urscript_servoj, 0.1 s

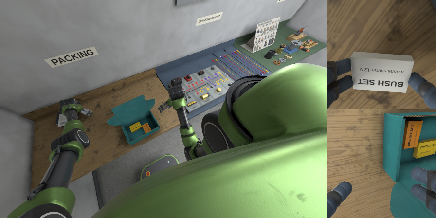R joints 9 -6 130 -12 -106 -104, 438 -233 170, 20 43 -88, -14 90 41, 72, tips 0 -45 146, 12 44 147, -12 44 147. L joints 9 45 34 -15 -41 -143, 776 327 58, 9 -13 -99, 82 57 0, 64, tips 0 40 145, 12 -41 146, -12 -41 147. Torso joints 724. Base. Camera 93 -31 863, 43 -24 -87, -48 -88 0
servoj([0.1520, -0.1130, 2.2643, -0.2161, -1.8505, -1.8229]) # right
rq_move(109) # right
set_thumb([0.000, -0.045, 0.146]) # right
set_index([0.012, 0.044, 0.147]) # right
set_middle([-0.012, 0.044, 0.147]) # right
servoj([0.1546, 0.7912, 0.5956, -0.2635, -0.7091, -2.4889]) # left
rq_move(125) # left
set_thumb([0.000, 0.040, 0.145]) # left
set_index([0.012, -0.041, 0.146]) # left
set_middle([-0.012, -0.041, 0.147]) # left
set_torso([0.724])
set_base([0.000, 0.000, 0.0000])

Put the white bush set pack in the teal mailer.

servoj([0.1527, -0.1081, 2.2721, -0.2166, -1.8630, -1.8266]) # right
rq_move(108) # right
set_thumb([0.000, -0.046, 0.146]) # right
servoj([0.1554, 0.7852, 0.6165, -0.2578, -0.7256, -2.4964]) # left
rq_move(154) # left
set_thumb([0.000, 0.029, 0.144]) # left
set_index([0.012, -0.031, 0.145]) # left
set_middle([-0.012, -0.030, 0.146]) # left
set_torso([0.749])
